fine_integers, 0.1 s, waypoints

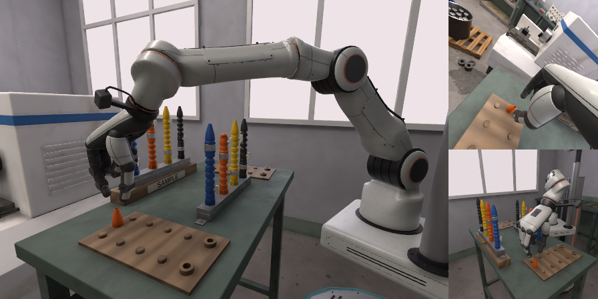R 447 678 912, 0 0 -100, 92 38 -1, 20, tips 22 38 177, 21 96 178, 9 61 105, -14 58 93, -30 56 84. Base. Camera -70 804 1108, 73 -65 -20, -66 -75 1
44691,67795,91200,-17439,-26122,92,1970,2167,3751,17656,2134,9586,17784,896,6117,10538,-1411,5756,9350,-3021,5552,8439,0,0,0

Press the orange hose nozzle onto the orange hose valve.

44696,67815,91181,-17361,-26152,104,1998,2183,3748,17658,2202,9567,17773,920,6181,10493,-1425,5753,9275,-3043,5560,8417,50,70,1
